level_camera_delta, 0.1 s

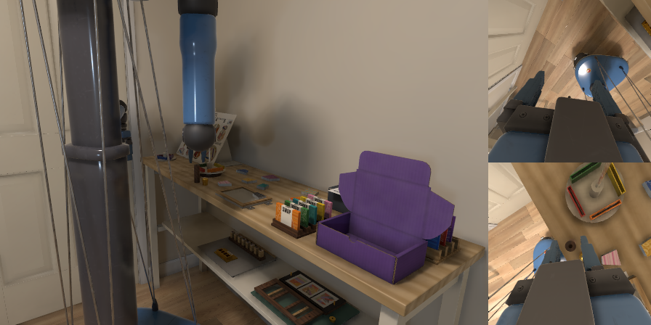R -196 308 1334, -13 90 42, 96 0 29, 42. L -562 331 1449, 0 100 0, 88 0 -48, 94. Base. Camera 1253, 0 23 97, 100 -2 0

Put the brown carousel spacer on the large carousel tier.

R500505500 L500500500 B500500500
